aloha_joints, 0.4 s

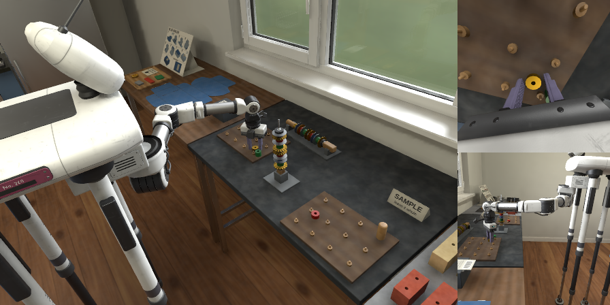R joints -68 90 96 85 89 84 -55, 760 247 25, 0 0 -100, 60 -80 0, 40. Torso joints 680. Base. Camera 167 -838 902, 31 75 -58, 88 -47 -13
[-1.182, 1.575, 1.683, 1.487, 1.559, 1.462, -0.953, 0.37, 0.680, 0.000, 0.000, 0.000]

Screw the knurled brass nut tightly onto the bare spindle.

[-1.182, 1.575, 1.683, 1.487, 1.559, 1.463, -0.953, 0.21, 0.680, 0.000, 0.000, 0.000]
